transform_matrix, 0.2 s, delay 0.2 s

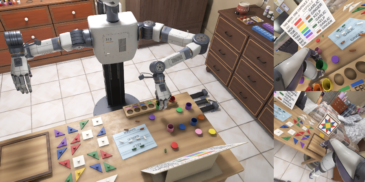R 354 -493 278, 0 0 -100, 100 0 0, 96, tips 15 -12 123, 21 106 124, 4 106 125, -13 107 122, -28 104 102. L 507 166 82, 1 0 -100, -100 -9 -1, 28, tips 15 -25 124, 24 -69 126, 6 -66 124, -10 -43 56, -22 -42 51. Base. Camera 1266 -197 1025, -68 20 -71, 27 96 1
right matrix: 0.000 1.000 0.000 0.354 1.000 0.000 0.001 -0.493 0.001 0.000 -1.000 0.278; gripper: 0.096; thumb: 0.015 -0.012 0.123; index: 0.021 0.106 0.124; middle: 0.004 0.106 0.125; ring: -0.013 0.107 0.122; little: -0.028 0.104 0.102
left matrix: 0.086 -0.996 0.007 0.507 -0.996 -0.086 0.002 0.166 -0.002 -0.008 -1.000 0.082; gripper: 0.028; thumb: 0.015 -0.025 0.124; index: 0.024 -0.069 0.126; middle: 0.006 -0.066 0.124; ring: -0.010 -0.043 0.056; little: -0.022 -0.042 0.051
base: 0.000 0.000 0.000

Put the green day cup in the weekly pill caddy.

right matrix: -0.001 1.000 -0.001 0.354 1.000 0.001 0.001 -0.493 0.001 -0.001 -1.000 0.278
left matrix: 0.084 -0.996 0.000 0.456 -0.996 -0.084 0.002 0.140 -0.002 0.000 -1.000 0.066; gripper: 0.013; thumb: 0.017 -0.042 0.119; index: 0.022 -0.058 0.123; middle: 0.006 -0.061 0.123; little: -0.021 -0.041 0.052
